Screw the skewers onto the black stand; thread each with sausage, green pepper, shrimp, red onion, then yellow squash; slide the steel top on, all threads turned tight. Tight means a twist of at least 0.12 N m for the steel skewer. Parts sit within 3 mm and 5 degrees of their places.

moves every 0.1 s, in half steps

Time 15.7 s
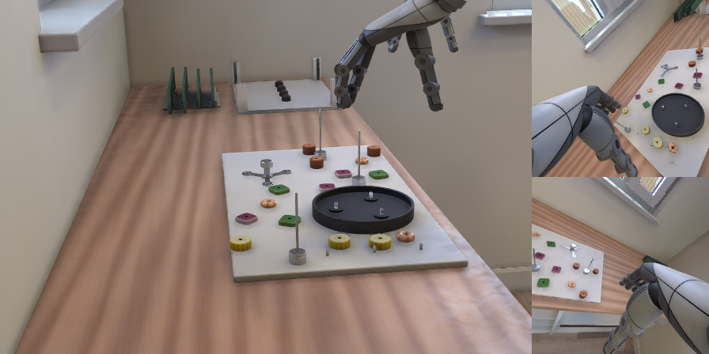C518 R579559629500600500406500534104t509490633i525612635m507613635r489613631e643527696 L542556498500600500594500466104t509510633i525388635m506387635r489387631e617537423

R502498502 L504498501
R502498502 B501502505
B503506516
B507511532
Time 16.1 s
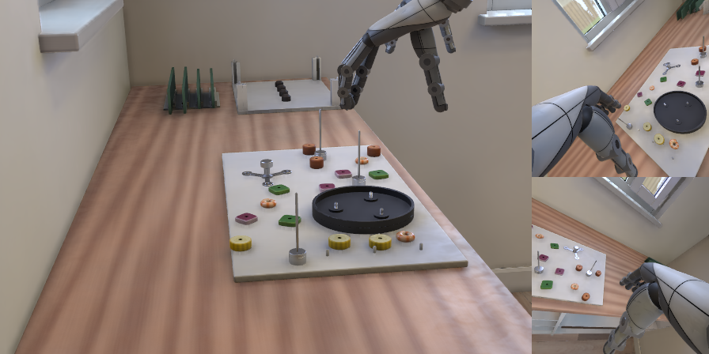C518 R576559624500600500405500531104t509490633i525612635m507613635r489613631e639527694 L543556493500600500595500469104t509510633i525388635m506387635r489387631e619537421

B510517547
B512521560
B513524568
B514526571
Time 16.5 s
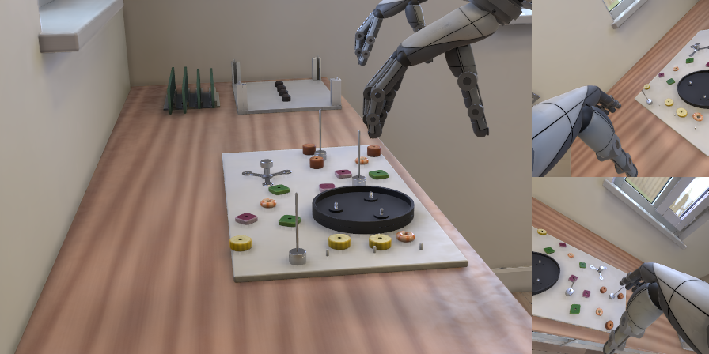C518 R557559594501600500401501514104t509490633i525612635m507613635r489613631e611527676 L548556458500600500599500486104t509510633i525388635m506387635r489387631e635537404

B514526571
B513524566
B511520558
B509516546
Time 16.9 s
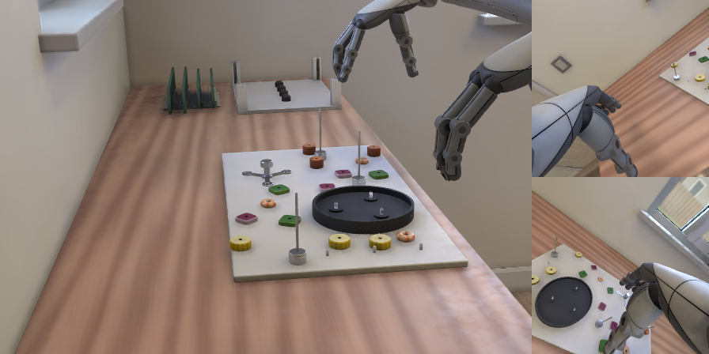C518 R546559559501600501400501496104t509490633i525612635m507613635r489613631e581526649 L561556424500600501600500505104t509510633i525388635m506387635r489387631e658537386

B506511531
B503505514
hold
hold
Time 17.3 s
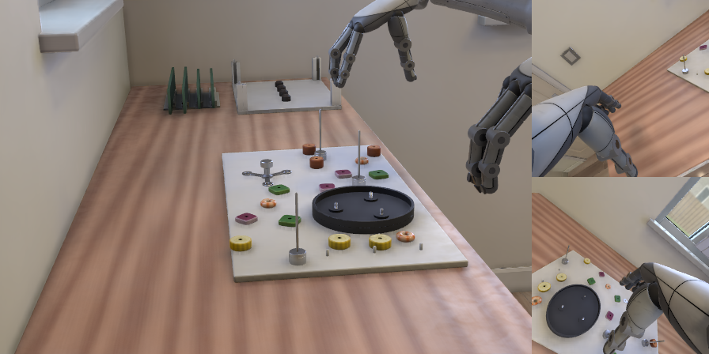C518 R544559552500600500400500492104t509490633i525612635m507613635r489613631e574526640 L565556418500600500600500508104t509510633i525388635m506387635r489387631e665537382

hold
hold
hold
hold
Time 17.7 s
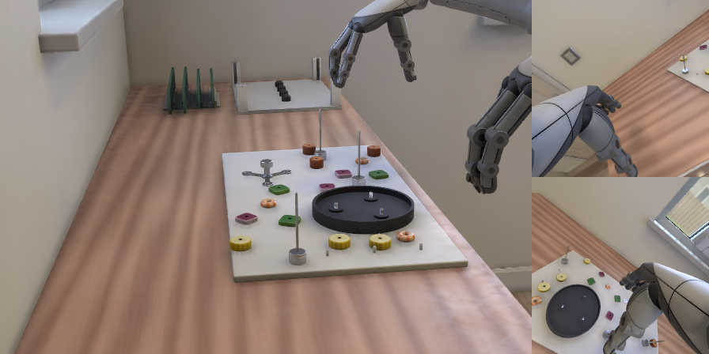C518 R544559552500600500400500492104t509490633i525612635m507613635r489613631e574527640 L565556418500600500600500508104t509510633i525388635m506387635r489387631e665537382

hold
hold
hold
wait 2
Lr500507501
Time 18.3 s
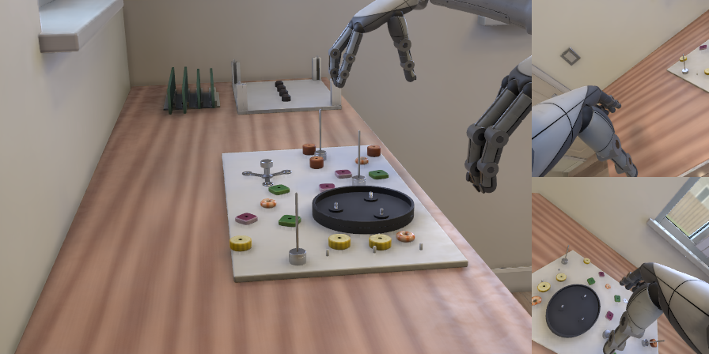C518 R544559552500600500400500492104t509490633i525612635m507613635r489613631e574527640 L565556418500600500600500508104t509510633i525388635m506387635r489387631e665537382

Lr499535497
Li501500500r500565471
Lr500559448
Lr503532445
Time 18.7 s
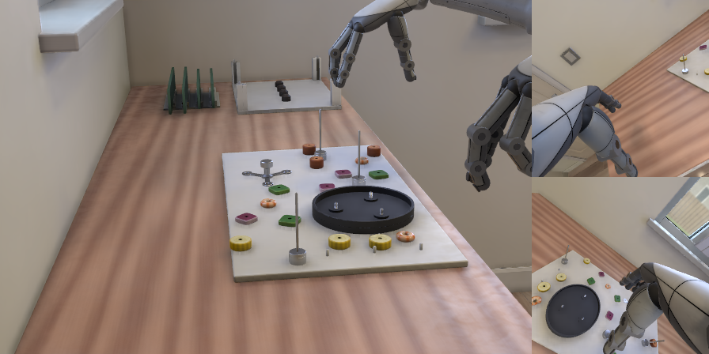C518 R544559552500600500400500492104t509490633i525612635m507613635r489613631e574527640 L565556418500600500600500508104t509510633i526388635m506387635r488450605e665537382

Lr501507467
hold
Lr500500497
hold
Rr500493501
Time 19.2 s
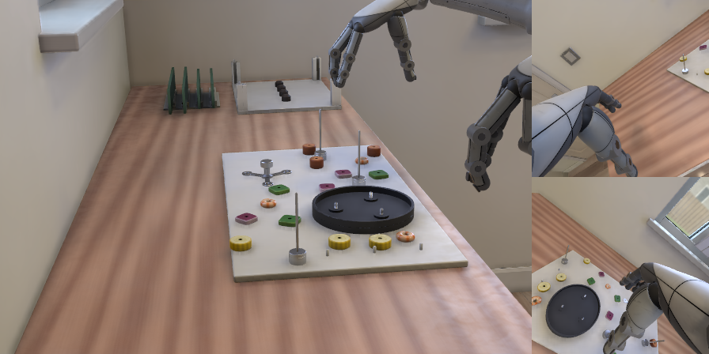C518 R544559552500600500400500492104t509490633i525612635m507613635r489613631e574527640 L565556418500600500600500508104t509510633i526388635m506387635r489456572e665537382

Rr499465497
Ri501500500r500435471
Rr500441448
Rr503468445
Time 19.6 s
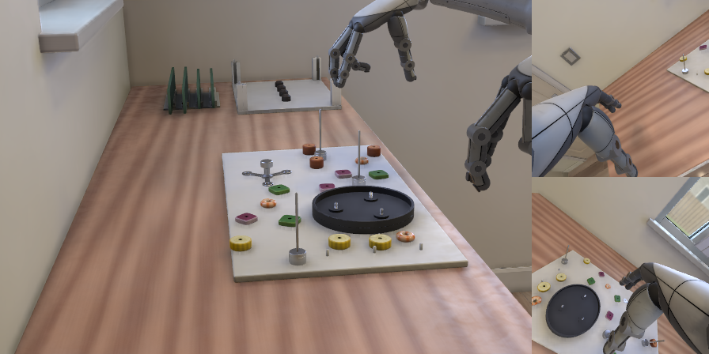C518 R544559552500600500400500492104t509490633i526612635m507613635r488550605e574527640 L565556418500600500600500508104t509510633i526388635m506387635r489456572e665537382

Rr501493467
hold
Rr500500497
hold
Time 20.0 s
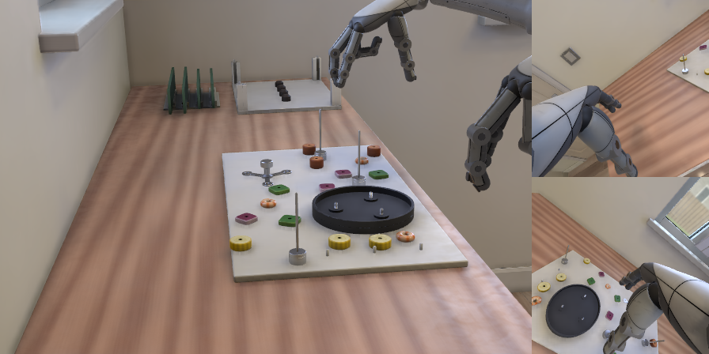C518 R544559552500600500400500492104t509490633i526612635m507613635r489543572e574526640 L565556418500600500600500508104t509510633i526388635m506387635r489456572e665537382

R506502499497500496500
R514506491490500492500
R523512483483500487500e501510504
R532516475476502481500e502514508
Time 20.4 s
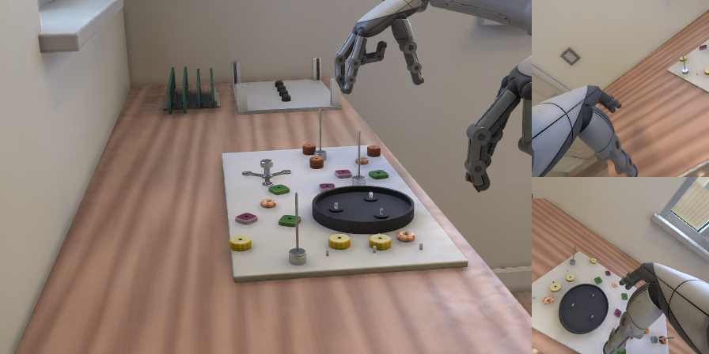C518 R547561549507599492401507492104t509490633i526612635m507613635r489544572e574528640 L565556418500600500600500508104t509510633i526388635m506387635r489456572e665537382

R542518467470504472500e500524510
R553516459462506463500e500530510
R562508453454510456500e502532512
R569496447448514447500e503540516
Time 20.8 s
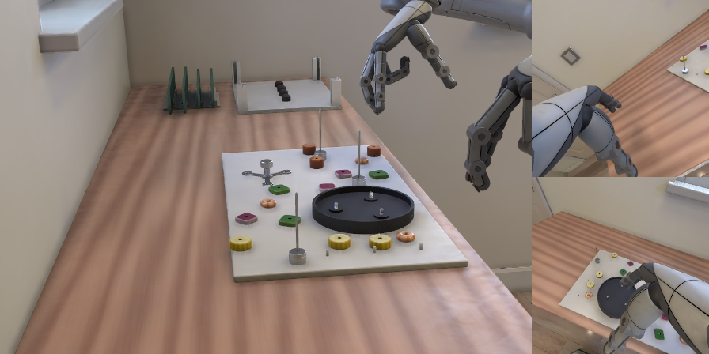C518 R560563538532588464405531492104t509490633i526612635m507613635r489544572e574533642 L565556418500600500600500508104t509510633i526388635m506387635r489456572e665537382

R571484447444520436500e506544519
R568466445442526424500e506550521
R559444449440532414500e509552525
R542424457438538405500e513556526
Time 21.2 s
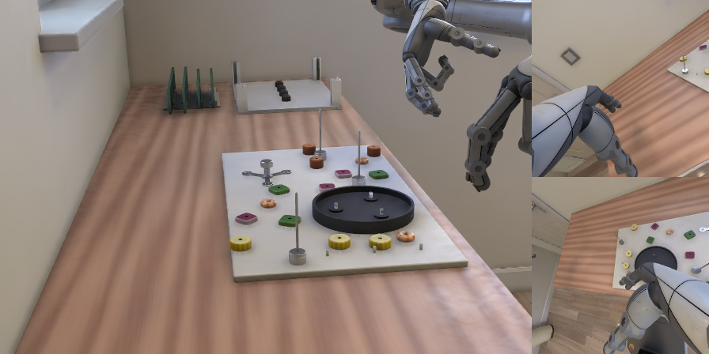C518 R574553525557538427434574487104t509490633i526612635m507613635r489544572e575541646 L565556418500600500600500508104t509510633i526388635m506387635r489456572e665537382

R516408468439544392500e516556527
R482400483441548381500e517560525
R443398500442552369500e522562528
R406410519447554360500e524566526
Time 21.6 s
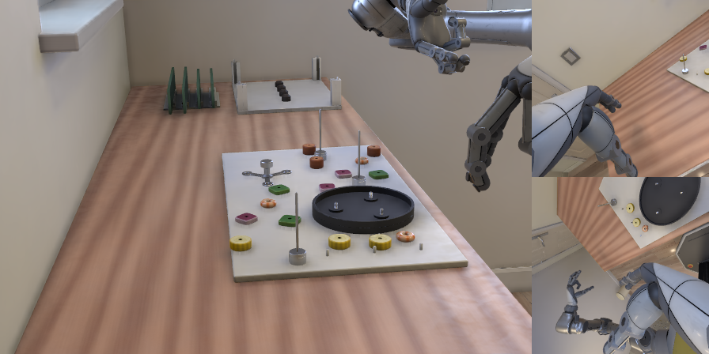C518 R566529521524464410503593463104t509490633i526612635m507613635r489544572e579552652 L565556418500600500600500508104t509510633i526388635m506387635r489456572e665537382

R372432541447554354500e528568527
R346460564449552351500e530560527
R329490584449552349500e532552528
R329516602449550353500e532542528
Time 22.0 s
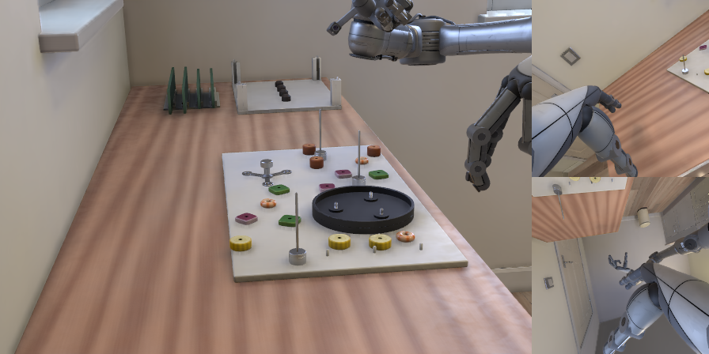C518 R530522535441455433558534426104t509490633i526612635m507613635r489544572e585562658 L565556418500600500600500508104t509510633i526388635m506387635r489456572e665537382

R344534614449548359500e532530528
R365544620448548368500
R390550621452544375500
R419552615454540385500e523496522
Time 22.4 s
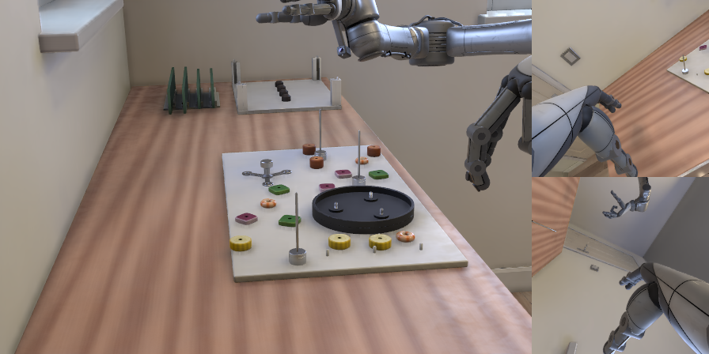C518 R501534561407514465527460413104t509490633i526612635m507613635r489544572e592563664 L565556418500600500600500508104t509510633i526388635m506387635r489456572e665537382

R446550607455538391500e523494522
R474554593458536396500e523488522
R498552580464532403500e523482522
R519554572469530406500e520482518
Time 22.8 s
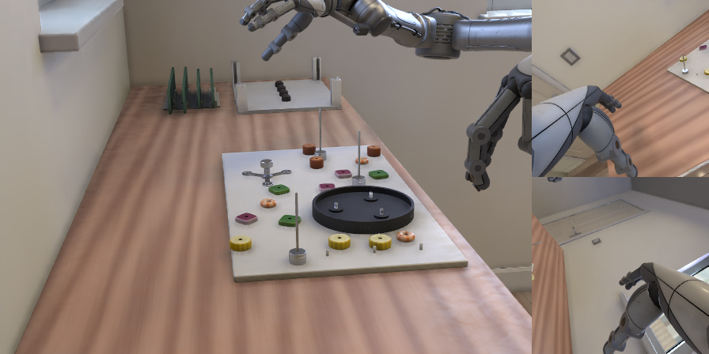C518 R497548580431567472468438429104t509490633i526612635m507613635r489544572e597560669 L565556418500600500600500508104t509510633i526388635m506387635r489456572e665537382

R538554564475528409500e522478520
R552548563485528417500e522470520
R560542563498526429500e522468518
R560532565509522443500e522466518
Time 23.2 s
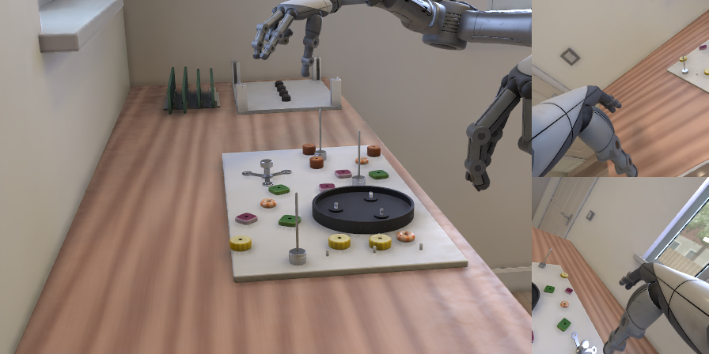C518 R509559593472593475426463444104t509490633i526612635m507613635r489544572e603555674 L565556418500600500600500508104t509510633i526388635m506387635r489456572e665537382

R555524568515520456500e519468514
R549518568521516465500e515472511
R543506563523514473500e512474508
R538504556523512481500e512482508
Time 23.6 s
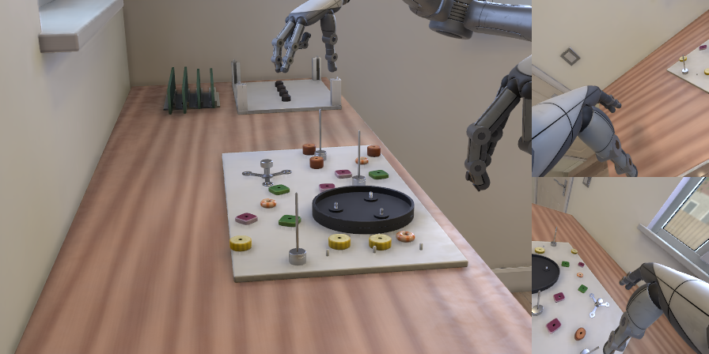C518 R520564607493599490414489451104t509490633i526612635m506613635r489544572e608549678 L565556418500600500600500508104t509510633i526388635m506387635r489456572e665537382

R530500547520508486500e509486506
R522500536514506489500
R515500525511504492500
R509498514
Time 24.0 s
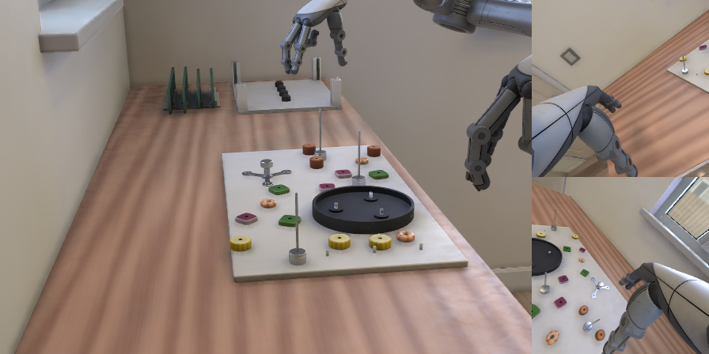C518 R524564614500600500411500454104t509490633i526612635m507613635r489544572e610546679 L565556418500600500600500508104t509510633i526388635m506387635r489456572e665537382

hold
hold
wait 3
R504496501
hold
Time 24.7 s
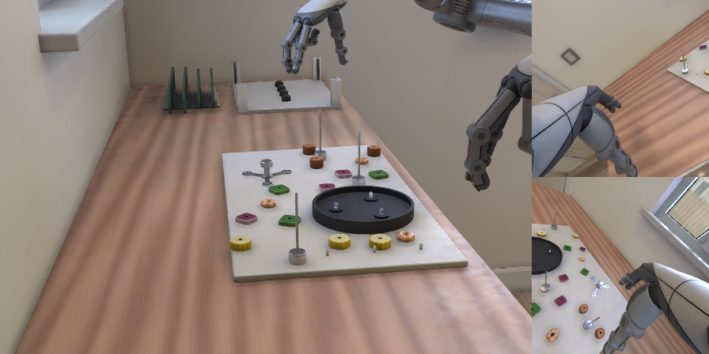C518 R525563614500600500411500454104t509490633i526612635m507613635r489544572e610545679 L565556418500600500600500508104t509510633i526388635m506387635r489456572e665537382

R504498499500502500500
hold
hold
R502514502t501504501i500497501m500498500 L501502516500502500500t501496501i500503501m500502500
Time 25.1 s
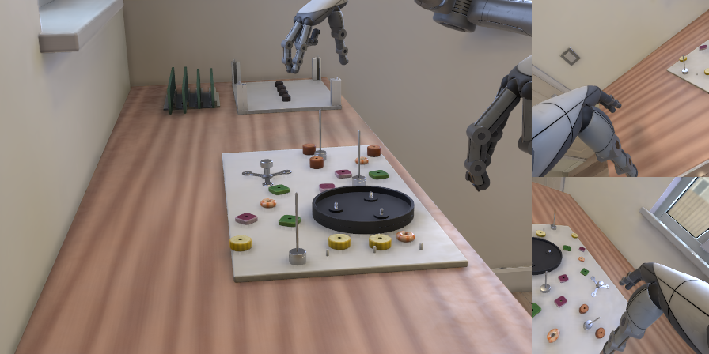C518 R525564614500600500411500455104t509490633i526612635m507613635r489544572e610545679 L565556418500600500600500508104t509510633i526388635m506387635r489456572e665537382

R502534502t501508501i500494501m500494500 L497504535500504500500t501492501i500507501m500506500
R503562504t502510500i500490500m500491500 L492508563500506500500t502490500i500510500m500509500e464496503
R503578504t502511500i500490500m500489500 L489512586500508500500t502489500i500510500m500511500e435520503
R500570502500498500500t502510500i500491499m500489500 L486514601500510500500t502490500i500509499m500511500e407548505
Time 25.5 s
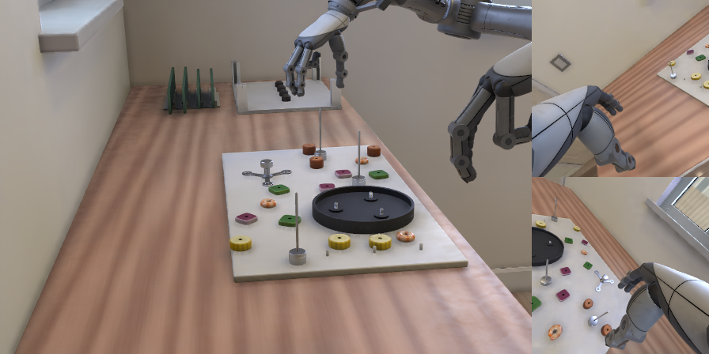C518 R525577615501600500411501454083t511502634i526601636m506602635r489544572e613550680 L563559433501600500600499504083t511498634i526399636m506398635r489456572e658536383

R500548500t502510500i500491500m500489500 L483514608500510502500t502490500i500509500m500511500e392554512
R502524500t502510500i500490500m500489500 L486518609502510500500t502490500i500510500m500511500
Rt502511500i500489500m500489500 L486516609502512500500t502490500i500511500m500511500
R504498501t502510500i500489500m500489500 L485516607500512500500t502490500i500511500m500511500
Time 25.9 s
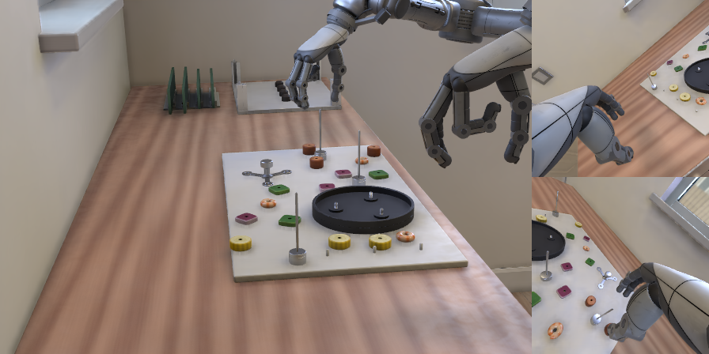C518 R525582615501600500411501454057t513515634i526588636m506588635r489544572e613553681 L559562456501600500600499496057t513486634i526412636m506412635r489456572e635546387

Rt502510500i500489500m500489500 L485516607500512502500t502490500i500511500m500511500
Rt501509500i500489500m500489500 L485516607502510502500t501491500i500511500m500511500
Rt501507500i500495500m500495500 L485516607502510500500t501492500i500505500m500505500
Rt500502500i500495500m500495500 L485516607500512500500t500498500i500505500m500505500
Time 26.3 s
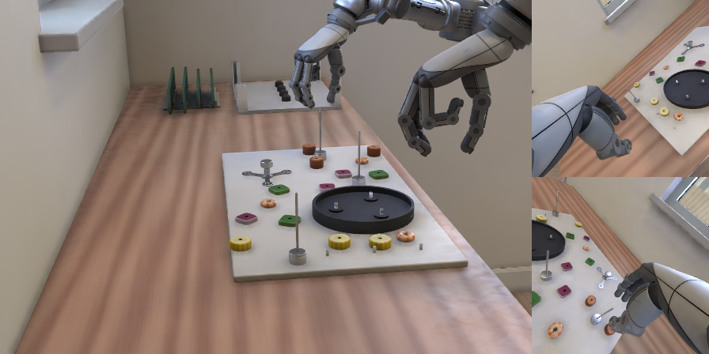C518 R525582615501600500411501454036t514525634i526577636m506577635r489544572e614553681 L555566478501600500599499488036t514475634i526423636m506423635r489456572e613552398

Rt500502500 L485516607500512500500t500498500i500502500
Rr500500499 L485518607502510500500r500500499
Rt500507499i499495499m500496499r500500497 L485518607502510502500t500493499i499504499m500504499r500500498
Rt500501500i500500499m501500500r500500499 L485516605500510502500t500499500i500501500m501500500r500501500
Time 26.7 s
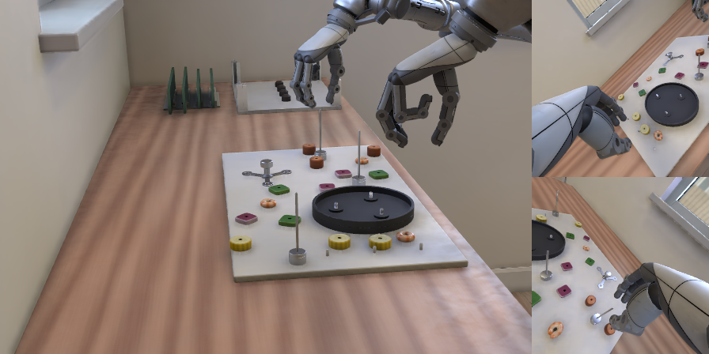C518 R525582615501600500411501454029t515528634i525573635m506573635r489544570e614553681 L551570501501600499598499480029t515472634i525427635m506427635r489456571e594555414

Ri500501500r500500501 L485516605500512502500
L485516605502512500500i500498500r500500501
Rm500501500 L487516605502510500500i500499500m500499500
L487516605502510502500
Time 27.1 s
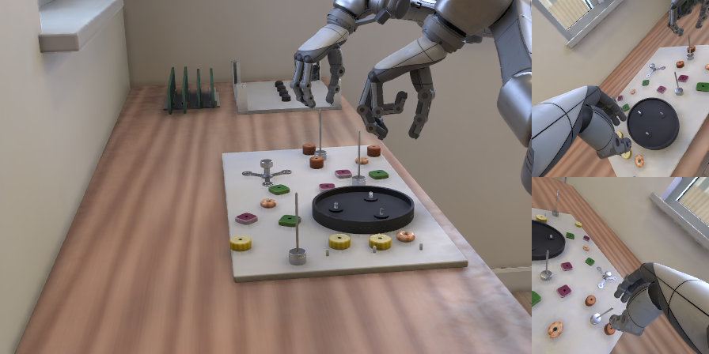C518 R525582615501600500411501454032t515527634i526575635m507575635r489544572e614553681 L548574524501600499596499473032t515474634i525426635m507425635r489457571e581557433

L485516605502510502500
L485516605502510502500
L485518605502512502500
L484516603502512502500
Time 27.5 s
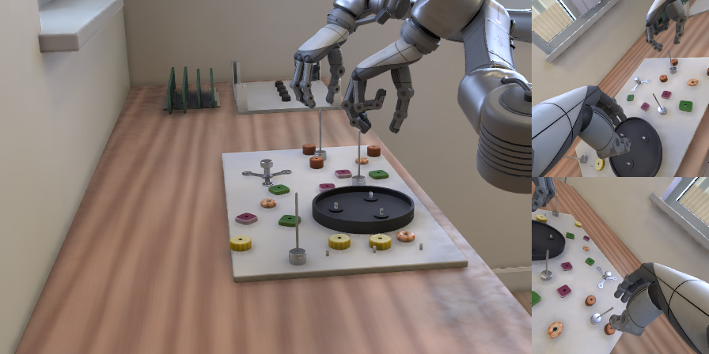C518 R525582615501600500411501454032t515527634i526575635m507575635r489544572e614553681 L544578547501600499594499465032t515474634i525425635m507425635r489456572e574558452

L484516603502510502500
L484514599502510502500
L486514591502510502500
L490510569502508502500
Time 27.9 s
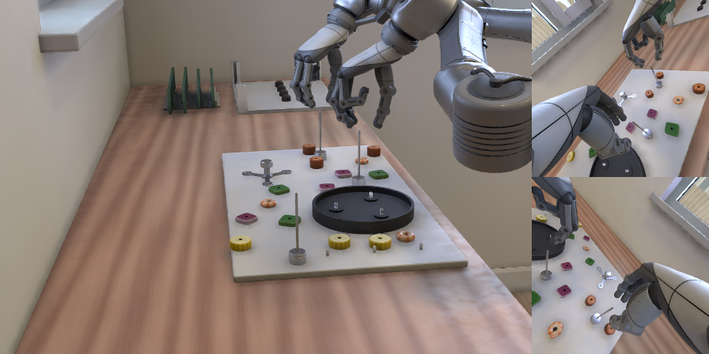C518 R525582615501600500411501454032t515527634i526575635m507575635r489544572e614553681 L541581568501600499591498458032t515474634i525425635m507425635r489456572e571558471

L493508544
L496502519502502502500
hold
hold
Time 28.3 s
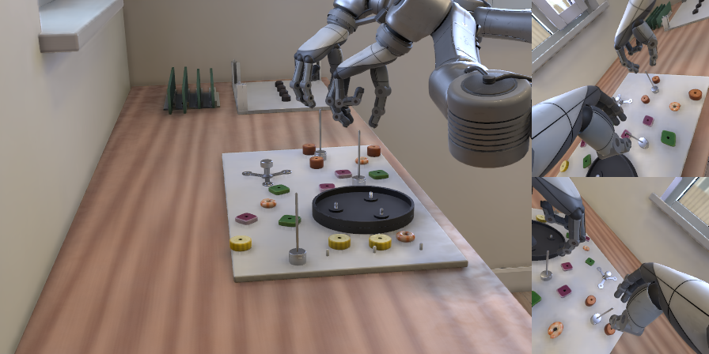C518 R525582615501600500411500454032t515527634i526575635m507575635r489544572e614553681 L540582572501600499590499457032t515474634i525425635m507425635r489456572e570558476

hold
hold
hold
L504496497
hold
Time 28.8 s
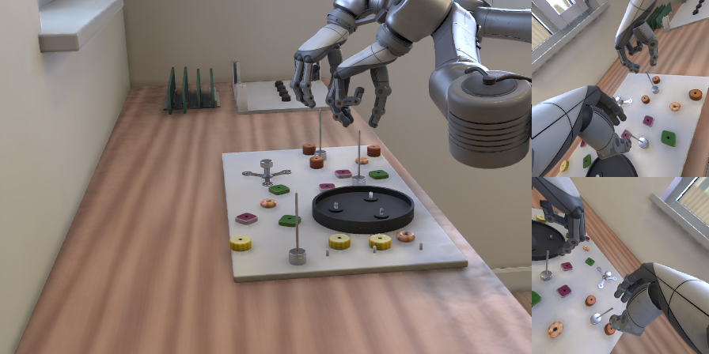C518 R525582615501600500411500454032t515527634i526575635m507575635r489544572e614553681 L540582572500600500590499457032t515474634i525425635m507425635r489456572e570558476

L503496495
hold
hold
hold
L502514500
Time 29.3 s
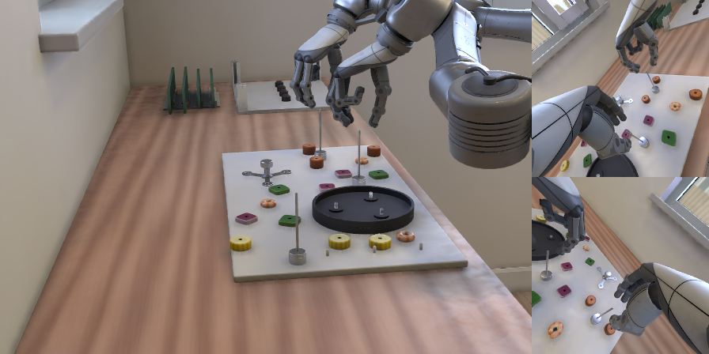C518 R525582615501600500411500454032t515527634i526575635m507575635r489544572e614553681 L540582572500600500590499457032t515474634i525425635m507425635r489456572e570558476

L502534500e502516500
L502564498
L499586496500498500500
L502596498
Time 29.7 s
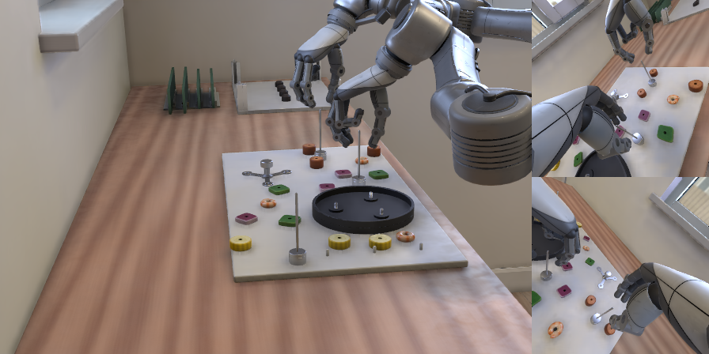C518 R525582615501600500411500454032t515527634i526575635m507575635r489544572e614553681 L540594572501600499591499458032t515474634i525425635m507425635r489456572e571565474

L502590498
L502570498
L504544497t500499500i500501500m500502500
L504520499t501495500i500505500m500505500
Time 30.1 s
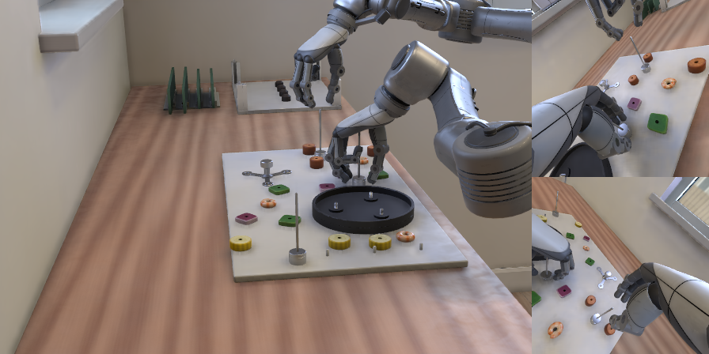C518 R525582615501600500411500454032t515527634i526575635m507575635r489544572e614553681 L540609572501600499591499458032t515474634i525426635m507425635r489456572e574575473

L502506500
L502500498500502500500i500505500m500505500
Lt501497500i500505500m500505500
Lt500497500i500505500m500505500
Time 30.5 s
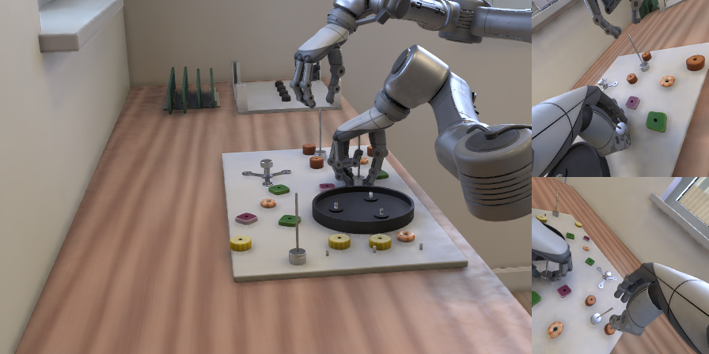C518 R525582615501600500411500454032t515527634i526575635m507575635r489544572e614553681 L540610572501600499590499457021t515469634i525431635m507431635r489456572e574576473

Lt500499500i500505500m500505500
Lt500498499i500501499m500501499
Lt501492498i499503499m500503498r500500498
Lt501486496i499505498m499505497r500500497
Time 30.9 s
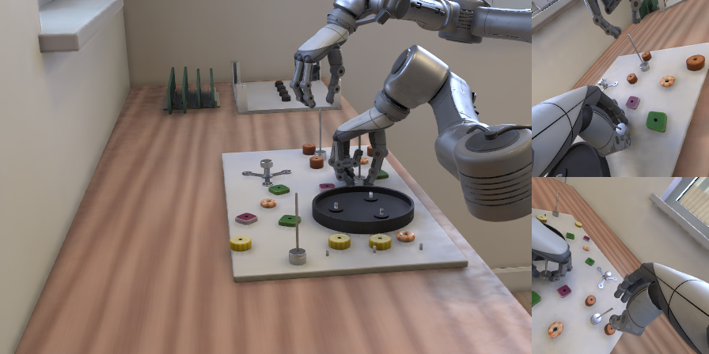C518 R525582615501600500411500454032t515527634i526575635m507575635r489544572e614553681 L540610572501600499590499457019t515469634i526433635m507433635r489456571e574576473

Lt501485496i499506498r500500497
L502496500t501486496i499507498m499506498r500500497
L502484498t501487497r500500497e496486501
L501468494500498500500t501487497m500506498r500500497e493478497
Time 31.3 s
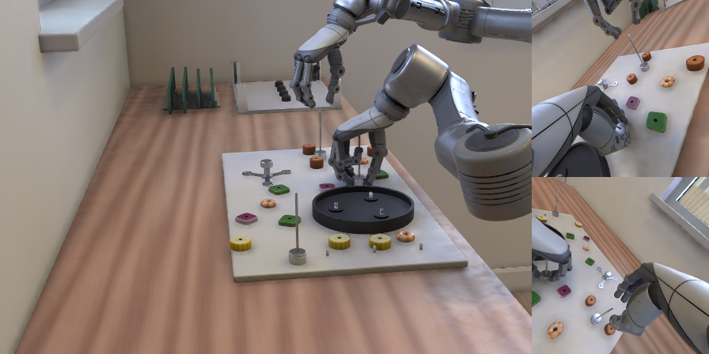C518 R525582615501600500411501454032t515527634i526575635m507575635r489544572e614553681 L540610572501600499590499457017t516467634i526434635m506434635r489456567e574575473

L493446477500494500500t501487497r500500497e493470485
L487434458500492500500t501487496r500499497e493464475
L479440437500488500500t501487496r500499497
L474458422500484500500t501487496r500499497
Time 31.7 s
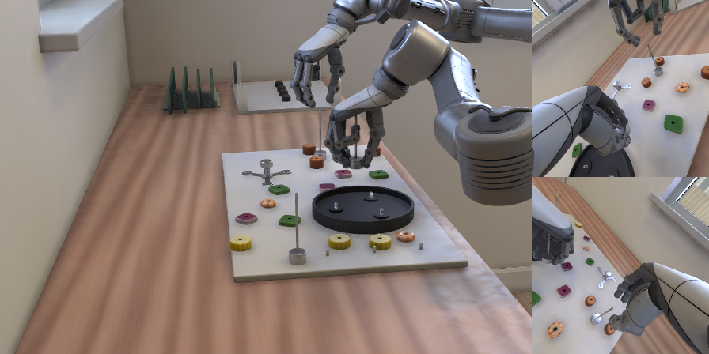C518 R525582615500600500411500454032t515527634i526575635m507575635r489544572e614553681 L537598564501600499593499462017t516467634i526433635m506434635r489456563e573568468

L469478410500482500500t500487496
L466494405500482500500t500487496r500499498
L467502407500482500500t500487496
L470506414500482500500t500487496r500498499e515502444
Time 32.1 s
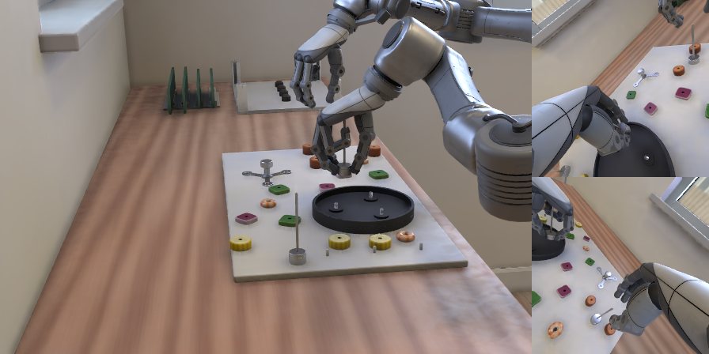C518 R525582615501600500411500454032t515527634i526575635m507575635r489544572e614553681 L530596545501600500597499475017t516467634i526433635m506434635r489454561e575568454

L478504433498486500500t500487496
L487502456498490500500t500487496
L496500478t500487496
Lt500487496
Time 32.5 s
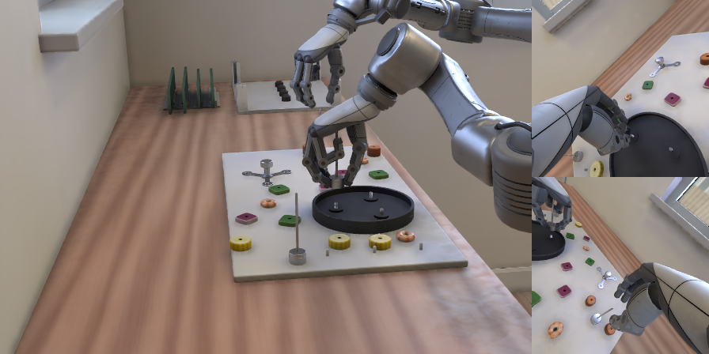C518 R525582615501600500411500454032t515527634i526575635m507575635r489544572e614553681 L526597535501600500598499482017t516467634i526433635m506434635r489453560e577568447

Lt500487496
Lt500487496
L502500498t500487496
L502514500t500487496
L502528500t500487496
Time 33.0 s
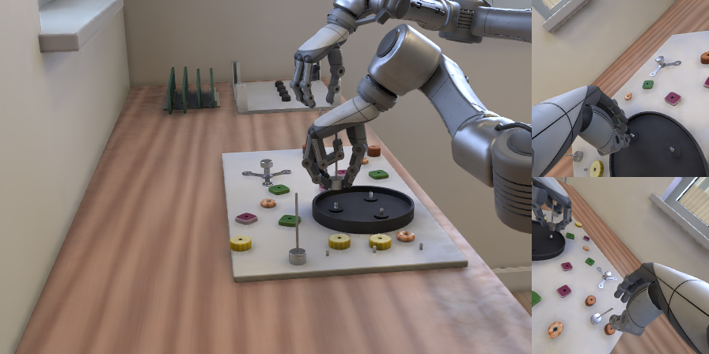C518 R525582615501600500411500454032t515527634i526575635m507575635r489544572e614553681 L526598535501600499598499482017t516467634i526434635m506434635r489453560e577569447

L502532500t500487496
L502528500t500487496
L502522500t499487497
L502516498t499487497
